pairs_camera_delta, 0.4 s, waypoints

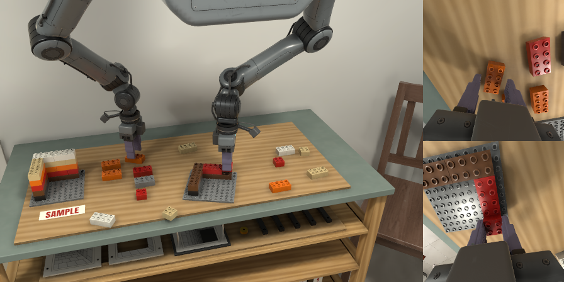R 52 74 1298, 2 87 50, 12 -50 86, 31. L -274 36 1410, 1 87 50, -22 49 -84, 46. Base. Camera 787, -1 -86 -50

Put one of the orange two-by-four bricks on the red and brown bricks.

R: position x=-3 y=+9 z=+5 rotation rx=+0.1 ry=-0.1 rz=+0.1 grip=-31 | L: position x=+0 y=+16 z=+10 rotation rx=+0.0 ry=-0.1 rz=+0.0 grip=-40 | base forward=+0 left=+0 turn_left=+0.0
